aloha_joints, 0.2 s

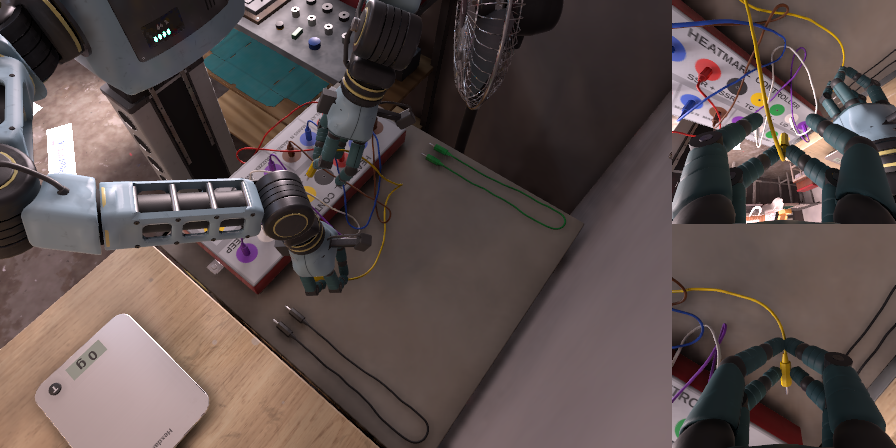R joints 98 36 -116 96 -92 55 -64, 529 -123 53, 19 13 -97, 57 -82 0, 0, tips 19 -6 131, 19 7 130, -19 14 131, -19 -10 131. L joints 115 21 -117 92 -45 61 5, 441 -18 180, -18 -35 -92, 67 -73 15, 44, tips 19 30 131, 19 -30 131, -19 -8 126, -19 9 127. Torso joints 731. Base. Camera 745 -327 751, -34 35 -87, 77 64 -4
[2.008, 0.360, -2.037, 1.605, -0.780, 1.064, 0.083, 0.39, 0.019, 0.030, 0.131, 0.019, -0.030, 0.131, -0.019, -0.008, 0.126, -0.019, 0.009, 0.127, 1.713, 0.624, -2.032, 1.671, -1.602, 0.967, -1.121, 0.00, 0.019, -0.006, 0.131, 0.019, 0.007, 0.130, -0.019, 0.014, 0.131, -0.019, -0.010, 0.131, 0.731, 0.000, 0.000, 0.000]

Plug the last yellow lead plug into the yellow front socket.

[2.227, 0.196, -2.081, 1.754, -0.927, 1.126, 0.240, 0.39, 0.019, 0.030, 0.131, 0.019, -0.029, 0.131, -0.019, 0.008, 0.117, -0.019, -0.008, 0.117, 1.795, 0.782, -2.010, 1.868, -1.652, 0.843, -1.275, 0.00, 0.019, -0.003, 0.130, 0.019, 0.003, 0.129, -0.019, 0.009, 0.129, -0.019, -0.005, 0.129, 0.731, 0.000, 0.000, 0.001]
